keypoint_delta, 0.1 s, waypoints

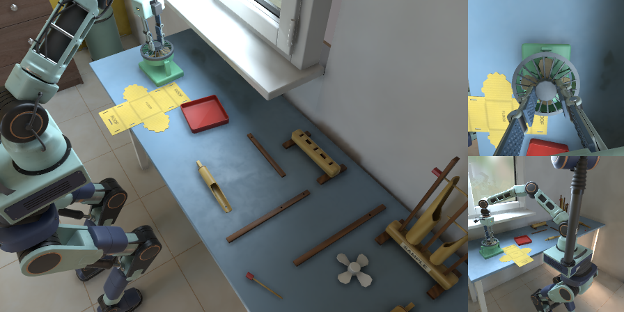R -295 772 1175, 0 100 0, 61 0 79, 35. Base. Camera 1632, 0 78 63, 100 0 0

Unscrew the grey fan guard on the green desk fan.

R501502501535501496467500503
